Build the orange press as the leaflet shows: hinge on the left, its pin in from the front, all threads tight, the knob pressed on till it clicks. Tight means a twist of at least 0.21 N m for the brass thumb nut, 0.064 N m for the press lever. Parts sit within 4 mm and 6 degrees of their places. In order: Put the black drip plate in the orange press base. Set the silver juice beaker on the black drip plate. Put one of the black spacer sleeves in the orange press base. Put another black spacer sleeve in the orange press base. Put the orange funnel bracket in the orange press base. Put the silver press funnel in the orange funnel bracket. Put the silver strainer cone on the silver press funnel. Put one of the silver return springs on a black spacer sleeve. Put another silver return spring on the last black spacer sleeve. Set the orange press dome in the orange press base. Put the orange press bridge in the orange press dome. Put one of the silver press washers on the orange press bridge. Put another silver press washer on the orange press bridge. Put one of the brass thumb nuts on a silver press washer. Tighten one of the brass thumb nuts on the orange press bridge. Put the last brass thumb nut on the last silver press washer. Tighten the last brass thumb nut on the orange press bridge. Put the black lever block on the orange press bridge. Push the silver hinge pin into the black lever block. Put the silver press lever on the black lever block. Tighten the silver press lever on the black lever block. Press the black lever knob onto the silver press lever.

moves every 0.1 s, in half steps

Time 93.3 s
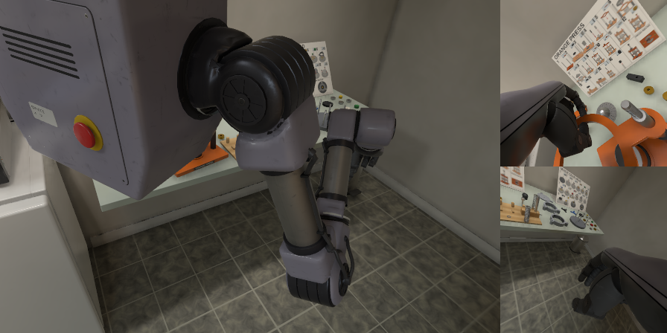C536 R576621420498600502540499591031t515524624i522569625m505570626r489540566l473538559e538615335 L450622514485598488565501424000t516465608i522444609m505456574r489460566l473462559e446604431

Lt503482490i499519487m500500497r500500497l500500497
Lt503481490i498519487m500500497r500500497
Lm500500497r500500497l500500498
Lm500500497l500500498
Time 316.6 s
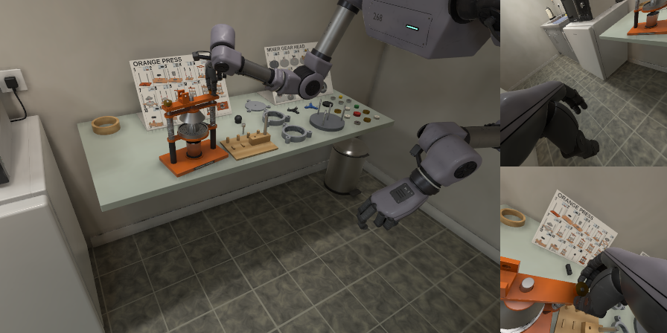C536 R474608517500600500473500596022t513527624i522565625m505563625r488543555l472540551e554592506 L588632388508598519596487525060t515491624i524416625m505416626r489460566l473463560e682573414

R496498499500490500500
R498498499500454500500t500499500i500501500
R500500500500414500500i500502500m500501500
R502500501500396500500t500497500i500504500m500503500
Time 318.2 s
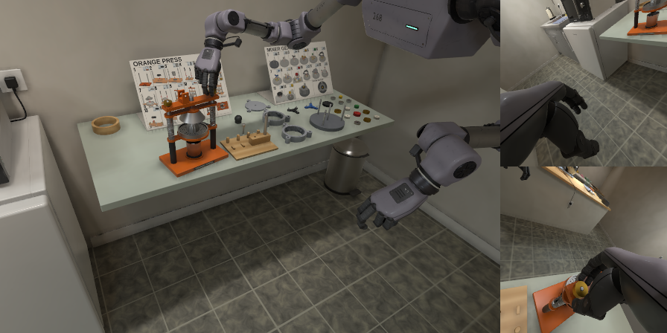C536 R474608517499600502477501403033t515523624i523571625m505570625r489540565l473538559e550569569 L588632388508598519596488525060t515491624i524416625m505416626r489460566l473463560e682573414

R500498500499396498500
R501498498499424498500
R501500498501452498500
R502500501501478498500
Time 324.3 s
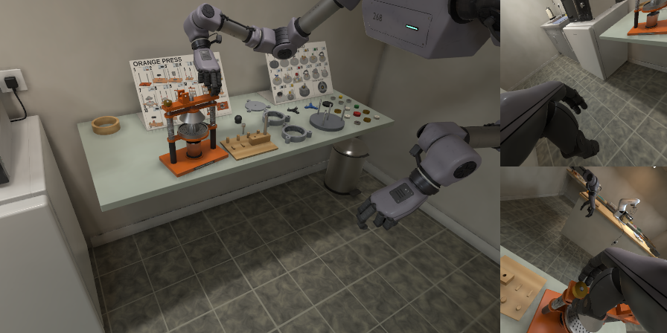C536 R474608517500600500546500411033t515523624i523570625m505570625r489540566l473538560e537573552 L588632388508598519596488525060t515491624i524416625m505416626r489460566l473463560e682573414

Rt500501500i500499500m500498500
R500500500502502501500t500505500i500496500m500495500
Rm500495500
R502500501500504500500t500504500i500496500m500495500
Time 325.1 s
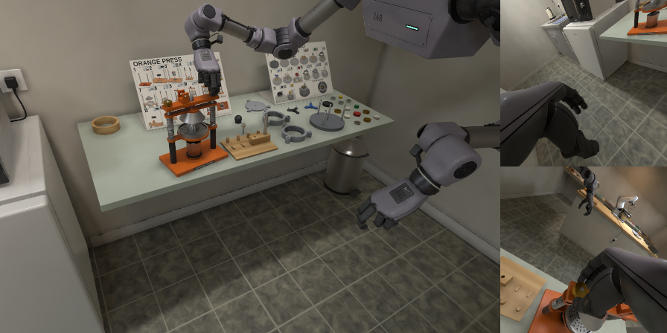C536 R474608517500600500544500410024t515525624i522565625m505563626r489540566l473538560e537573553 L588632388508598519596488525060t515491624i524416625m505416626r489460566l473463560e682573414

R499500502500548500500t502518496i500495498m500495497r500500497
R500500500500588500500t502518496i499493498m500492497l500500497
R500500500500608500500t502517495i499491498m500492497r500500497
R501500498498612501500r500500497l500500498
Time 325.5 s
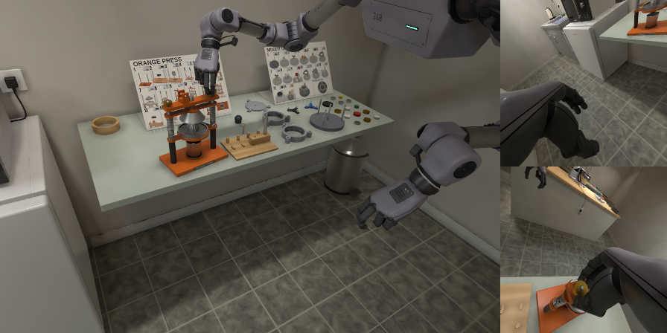C536 R474608517501600502481502402021t514529624i522565625m505563625r489540562l473538556e548570567 L588632388508598520596487525060t515491624i524416625m505416626r489460566l473463560e683573413

R501500498498610501500l500500498
R501500498498612501500r500500497l500500498
R499500496499612502500
R499500496499612504500r500501497l500501498
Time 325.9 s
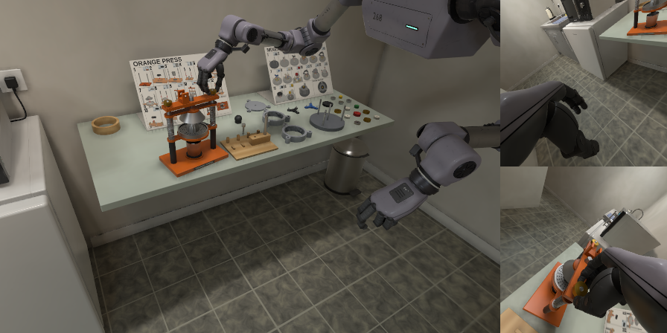C536 R474608517501600500415501447021t514527624i522564625m505562625r489540559l473538554e562574570 L588632389508598519596487525060t515491624i524416625m505416626r489460566l473463560e682573414

R499500498501614504500
R497498497501614502500
R497498497500614500500t503518495i500493498m500494498r500501499l500501498
R497498497500614500500
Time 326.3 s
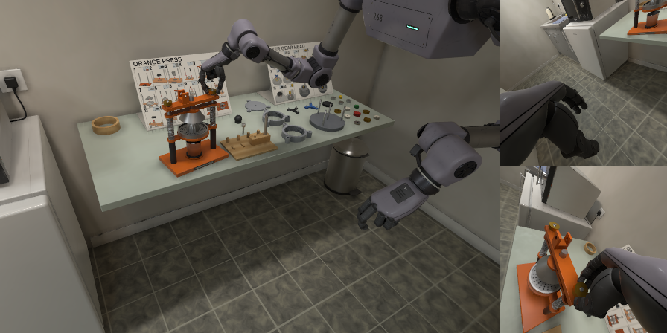C536 R474608518500600499404500527021t513527624i522563625m505561625r488541557l473539552e569593537 L588632388508598519596487525060t515491624i524416625m505416626r489460566l473463560e682573414

R497500497502612499500
R497498497502612499500t504518495m500495498r500501499l500501499
R497498497502610499500
R495498497504606501500
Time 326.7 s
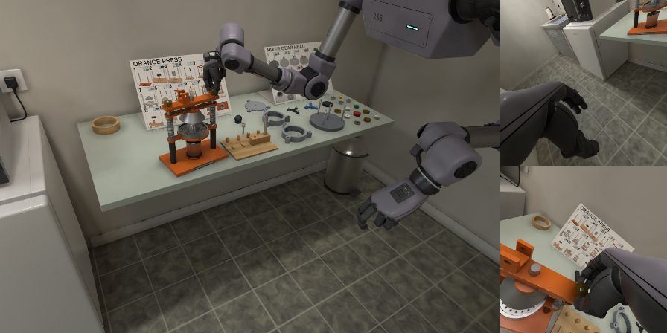C536 R474608517500600499454501589021t513527624i522563625m505562625r488543556l472540551e560594511 L588632388508598519596488525060t515491624i524416625m505416626r489460566l473463560e682573414

R495498497504566501500
hold
Rt506519495
hold
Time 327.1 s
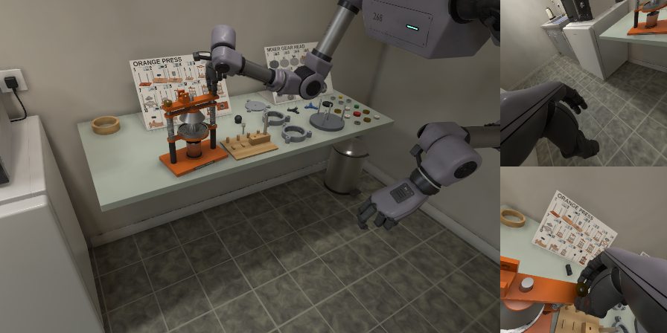C536 R474608517500600500473500596021t512527624i522563625m505562625r488543556l472540551e555592506 L588632388508598519596487525060t515491624i524416625m505416626r489460566l473463560e682573414

Rt505514497i500495499m500495498
Rt501505499i500498499m500498499
R494498498500498500500t499500500i500500499m500501500
Rt499499500i500501500
R496498499500490500500m500501500
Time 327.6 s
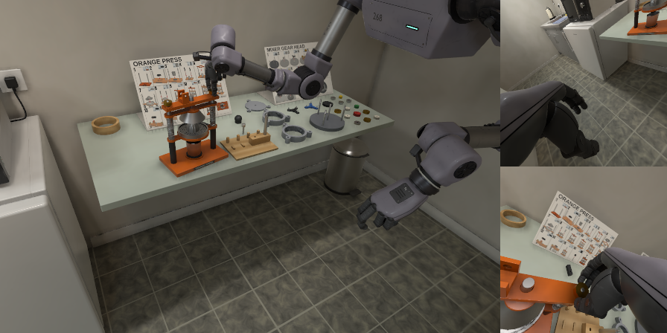C536 R474608517500600500472499596024t511525624i522564625m505564625r488543556l472540551e555592506 L588632388508598519596487525060t515491624i524416625m505416626r489460566l473463560e682573414

R498500499500454500500t501499500i500502501m500501500
R500500500500414500500t501498500i500503500m500503500
R502500501501396498500t502496500i500505500m500507500r500499503l500499502
R500500500500390500500t502497500r500498506l501498505
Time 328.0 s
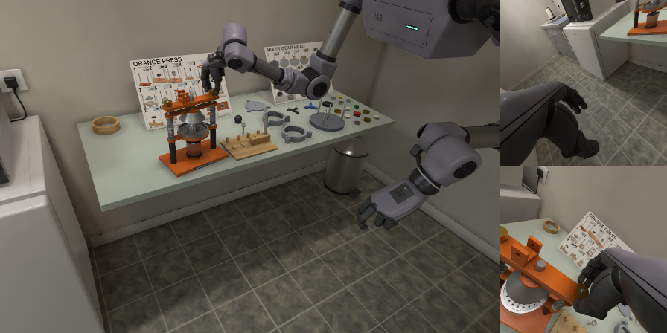C536 R474608517500600501428500570030t512523624i522567625m505567626r488542556l472540551e563595515 L588632388508598519596487525060t515491624i524416625m505416626r489460566l473463560e682573413

R498500499500390500500t502499500m500504500r500497507l501497506
R502498501498390499500t502501500r500499506l500499505
R502498499498390499500r500500504l500500504
R502498499498392499500t501501500r500500503
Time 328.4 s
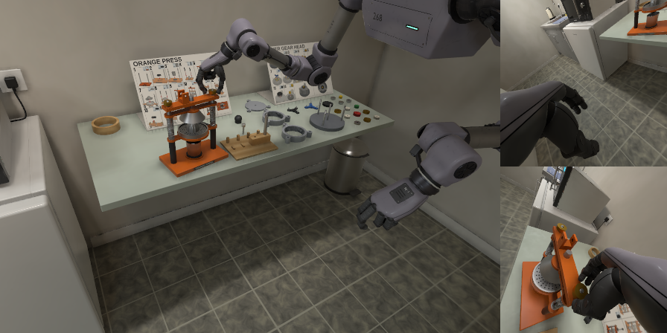C536 R473608517500600502400500495034t515522624i523570625m505571626r489540564l473538558e568591545 L588632388508598520596487525060t515491624i524416625m505416626r489460566l473463560e683573413

R502500499496392499500
R502500501496390499500
R501500502496394499500
R500498500496392499500
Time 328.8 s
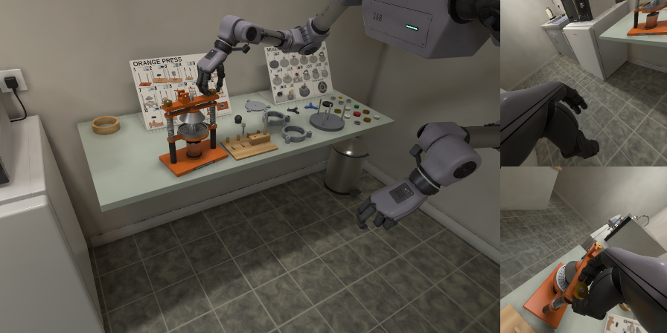C536 R474608517500600502434501425033t515523624i523570625m505571626r489540566l473538559e560571572 L588632389508598520596487525060t515491624i524416625m505416626r489460566l473463560e683573413

R498498501498392499500
R498498499498392499500
R501498498499390498500
R500498500499396498500
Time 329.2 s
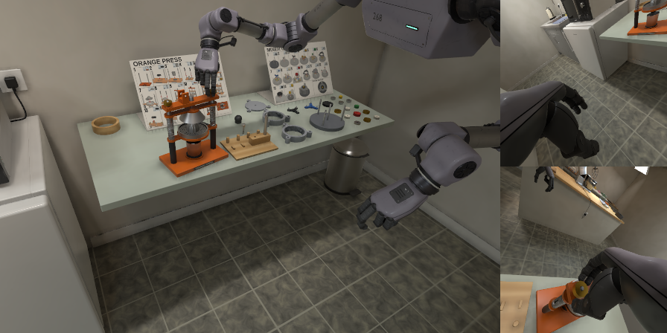C536 R474608517499600501507501400033t515523624i523570625m505571626r489540566l473538559e545571564 L588632388508598519596488525060t515491624i524416625m505416626r489460566l473463560e682573414

R500498500499422498500
R502498499501454498500
R502500501502476499500
R500500500
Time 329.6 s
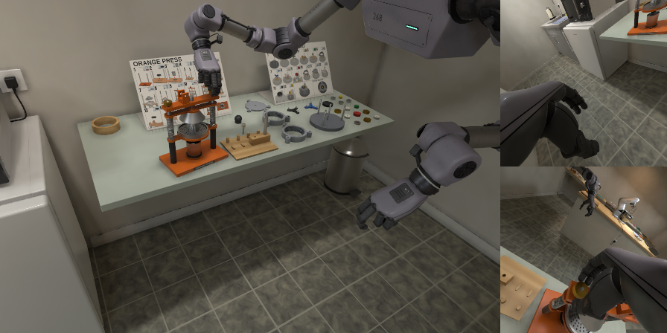C536 R474608517499600500546500411033t515523624i523570625m505571626r489540566l473538559e537573553 L588632388508598519596488525060t515491624i524416625m505416626r489460566l473463560e682573414

hold
hold
Rt500502500i500498500m500498500
R500500500500502500500t500505500i500495500m500494500
R500500500500504500500
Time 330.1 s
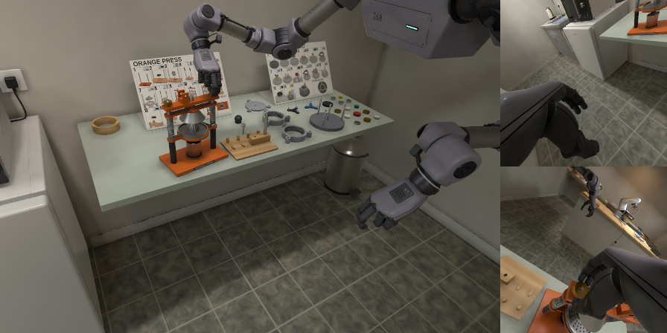C536 R474608517500600500546500411030t515524624i522568625m505569626r489540566l473538559e537573552 L588632388508598519596488525060t515491624i524416625m505416626r489460566l473463560e682573414

Rt500504500i500495500m500494500
R500500500500504500500t500504500i500495500m500494500
Rt500499500i500499500m500494500
R500502500500502500500m500497500
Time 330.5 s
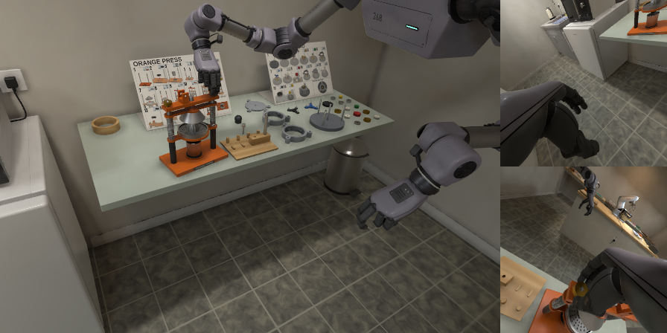C536 R474608517500600500544500410023t515527625i522565626m505563626r489540566l473538559e537573553 L588632388508598519596487525060t515491624i524416625m505416626r489460566l473463560e682573414

R500502500500510500500t501507498i500496498m500497498
R499502502500548500500t502515496i499492498m500495497r500500497l500500498
R499500502500588500500t502518495i499491497m500493496
R499500502500608500500t502518496i499491498m500492497r500500497l500500497
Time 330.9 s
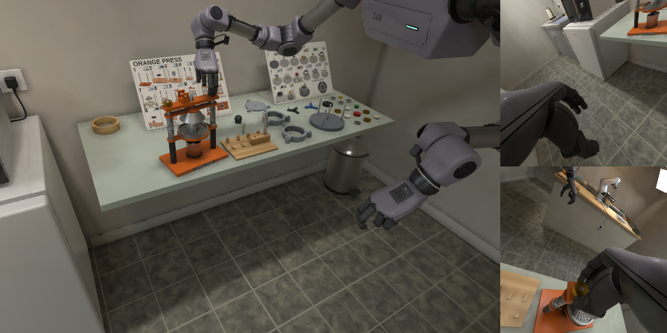C536 R474608517500600501512501401020t514528624i522565625m505562625r489540563l473538558e544572562 L588632388508598520596487525060t515491624i524416625m505416626r489460566l473463560e682573413

R500500500499612502500i499490497r500500497
R501500498498614501500t502516496l500500498
R501500498498614501500t502516495r500500497l500500498
R501500498499612504500
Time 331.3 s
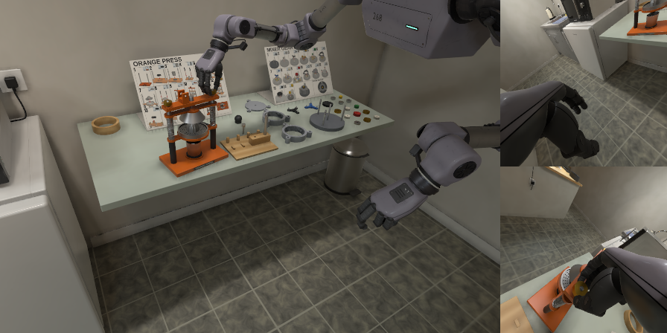C536 R474608517501600501434502425020t514528624i522564625m505561625r489540560l473538555e559571572 L588632389508598520596487525060t515491624i524416625m505416626r489460566l473463560e682573413

R499500496499610504500m500493497r500501497l500501498
R499498498499612502500
R499498498499612502500t504518495r500501498l500501498
R499498498501614502500
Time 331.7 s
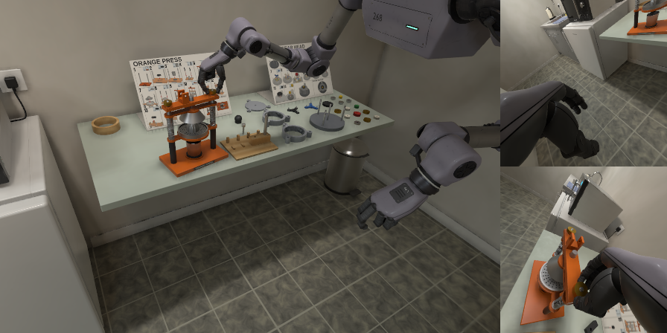C536 R474608517500600499400500497020t513527624i522563625m505561625r488541557l473539553e569590547 L588632388508598519596487525060t515491624i524416625m505416626r489460566l473463560e682573414

R497498497502612501500m500494497r500501499l500501498
R497498497502614499500
R497498497502614499500
R497498497502612501500i499492498r500501499l500501499
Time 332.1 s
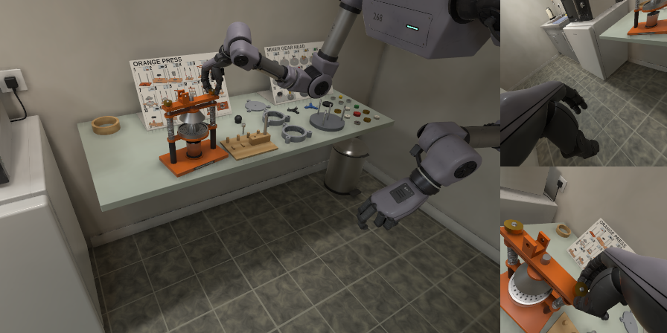C536 R474608518501600499430501571020t513527624i522563625m505561625r488542557l472540551e563595516 L588632388508598519596487525060t515491624i524416625m505416626r489460566l473463560e682573414

R495498497502606501500
R495498497504568501500
hold
hold
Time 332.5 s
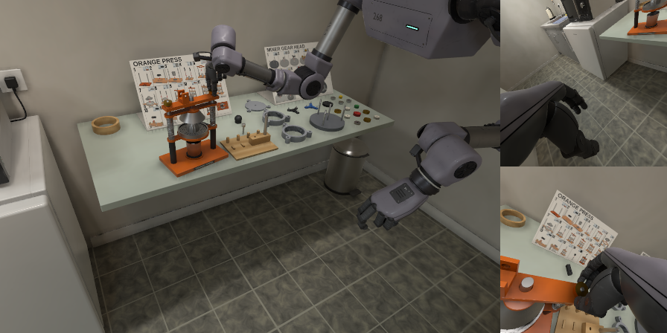C536 R474608517500600500473499596020t512527624i522563625m505561625r488543556l472541551e555592506 L588632388508598519596487525060t515491624i524416625m505416626r489460566l473463560e682573414

Rt506518495
Rt505514496i499494498m500495498
Rt502505499i500498499m500498499
R494498498500498500500t499500500i500501500m500501500
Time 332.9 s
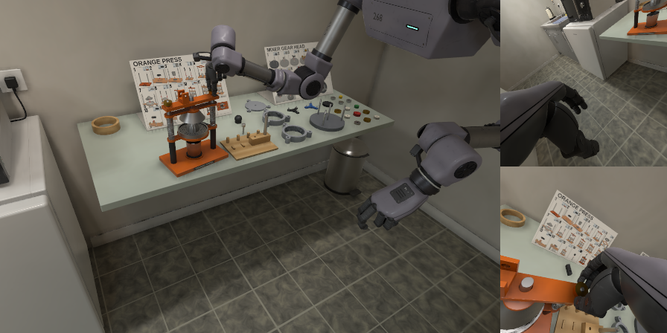C536 R474608517500600501473499596021t513527624i522563625m505562625r488543556l472541550e555592506 L588632388508598519596487525060t515491624i524416625m505416626r489460566l473463560e682573414

Rt500499500
R496498499500490500500i500501500m500501500
R498498499498454499500t501500500i500501500m500501500
R499500498498414499500t501498500i500503500m500503500
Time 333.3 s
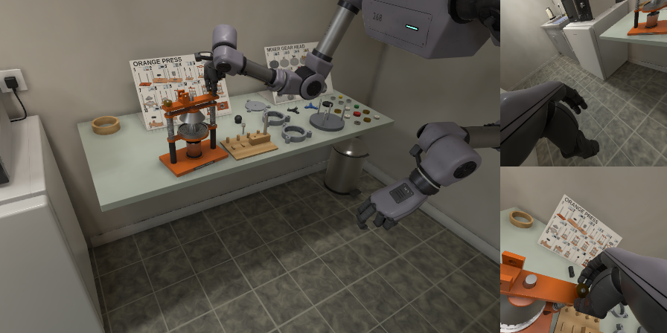C536 R473608517500600500465500594025t512525624i522564625m505564625r488543556l472541550e557593508 L588632388508598519596488525060t515491624i524416625m505416626r489460566l473463560e682573414

R500500500500396500500t501495499i501506500m500507499r500499503l500499502
R500500500500394500500t502496500m500508499r500498506l501498505
R500498500499392502500t502499500m500505500r500498508l501498506
R502498501499390502500m500501500l501498506
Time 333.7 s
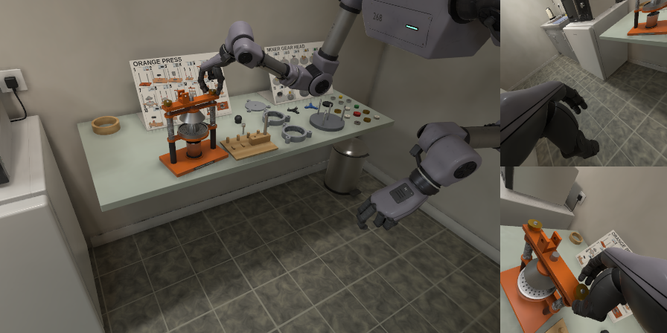C536 R473608517500600501406500535035t514521624i523570625m505572625r489541561l473539555e567595527 L588632388508598520596487525060t515491624i524416625m505416626r489460566l473463560e683573413

R502500499498392499500t501502500r500499504l500499504
R501500498498390499500m500499500
R502500501498390499500r500500502l500500501
R502498501496390499500l500500501
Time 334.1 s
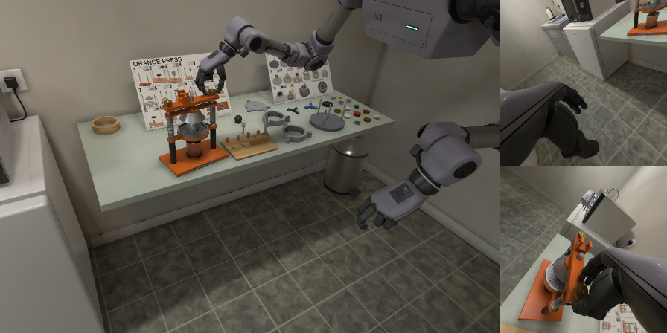C536 R474608517500600502410501456034t515522624i523571625m505571625r489540565l473538559e566581562 L588632388508598520596487525060t515491624i524416625m505416626r489460566l473463560e683573413

R500500500497392497500
R499498502497394497500
R499498502497394497500
R499498502498394499500
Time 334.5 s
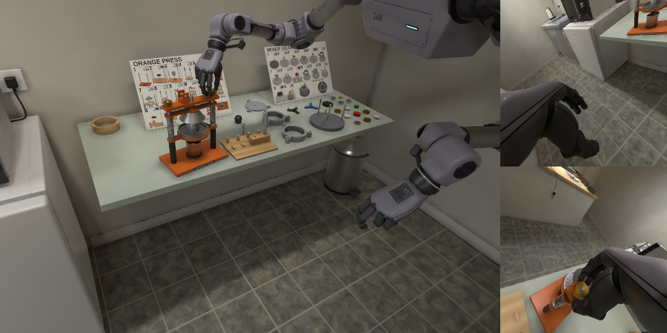C536 R474608517500600501468501405033t515523624i523571625m505571625r489540566l473538559e553569571 L588632388508598519596488525060t515491624i524416625m505416626r489460566l473463560e683573413

R500498500498392499500
R500498500499398498500
R498498499499422498500
R501498498501450496500
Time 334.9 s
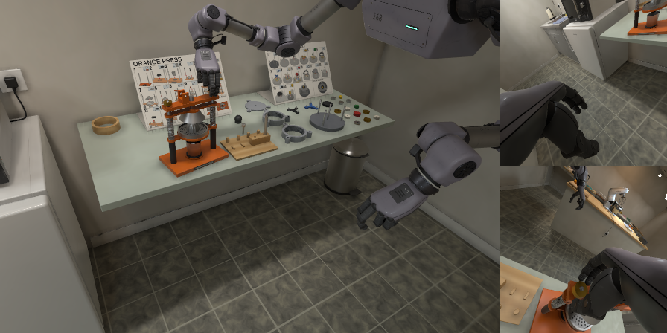C536 R474608517499600499537500407033t515523624i523571625m505571625r489540566l473538559e539573556 L588632388508598519596488525060t515491624i524416625m505416626r489460566l473463560e682573414

R502500501503478497500
hold
hold
R500500500500500500500
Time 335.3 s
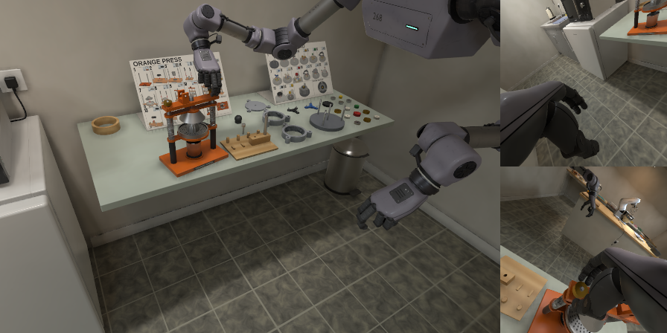C536 R474608517500600500546500411033t515523624i523571625m505571625r489540566l473538559e537573552 L588632388508598519596488525060t515491624i524416625m505416626r489460566l473463560e682573414

R500500500
Rt500501500i500499500m500499500
Rt500504500i500496500m500496500
R500500500500502500500
Rt500504500i500496500m500496500
R500500500500502500500t500504500i500496500m500496500
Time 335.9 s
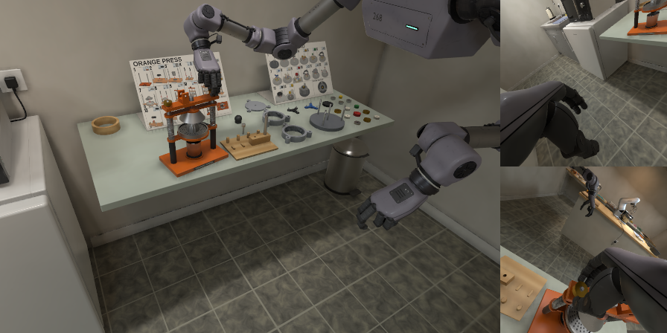C536 R474608517500600500546500411026t515526624i522567625m505567625r489540566l473538559e537573552 L588632388508598519596487525060t515491624i524416625m505416626r489460566l473463560e682573414

R500500500500504500500t500504500i500496500m500496500
Rt500499500i500501500m500496500
R500502500500502500500i500501500m500496500
R500502500500510500500t501507498i500496499m500498499
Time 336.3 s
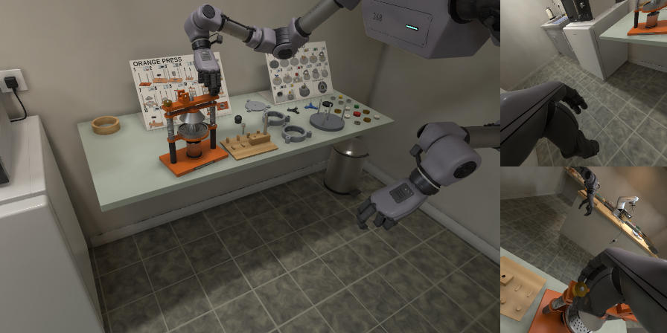C536 R474608517500600500544500410024t515526624i522567625m505563625r489540566l473538559e537573553 L588632388508598519596488525060t515491624i524416625m505416626r489460566l473463560e682573414

R500502500500546500500t502520495i499489498m500493497r500500498l500500498
R499500502500584500500t502522494i499489497m500492496r500500497
R502500501500604500500t503523492i499488496m500491496l500500497
R501500498500608500500t504525491i499486495m500489495r500500497
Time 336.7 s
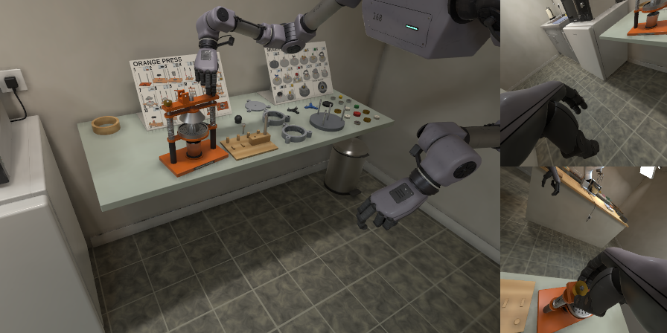C536 R474608517500600501493501400019t514529624i522565625m505562624r489540563l473538557e548570567 L588632388508598520596487525060t515491624i524416625m505416626r489460566l473463560e683573413

R501500498499606502500t505528489i499484494m500488494r500500497l500500498
R501500498499606504500t505531487i499483494m500486494l500500498
R501500496497608503500t506533486i499482494r500500497l500500498
R499498496497610503500l500500498
